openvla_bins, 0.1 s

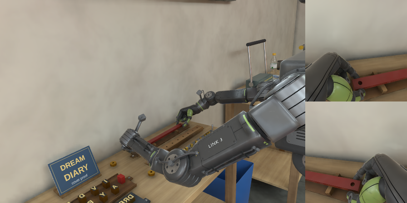R 157 127 1289, -43 85 -29, -73 -14 67, 14, tips 15 26 124, 15 67 125, 6 43 74, -10 40 66, -22 39 60. L -49 209 1080, 54 48 69, 73 14 -67, 10, tips 15 -29 125, 15 -65 126, 6 -43 74, -10 -40 66, -22 -39 60. Base. Camera 538, -8 -95 -29

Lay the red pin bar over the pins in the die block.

128 128 128 128 128 128 28 128 129 129 128 132 128 128 128 128 128 128 128 128 128 128 128 128 128 128 128 128 0 129 125 127 129 134 127 128 128 127 128 128 128 128 128 128 128 128 128
